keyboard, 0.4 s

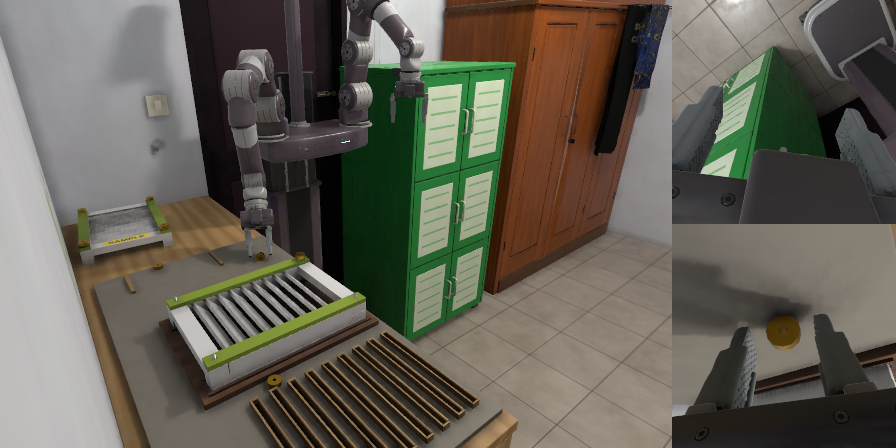R -237 554 1095, 10 82 -57, 98 0 18, 47. L 244 238 1458, 0 100 0, -99 0 17, 94. Base. Camera 592, -1 39 92, 100 2 0

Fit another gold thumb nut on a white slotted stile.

R> f3
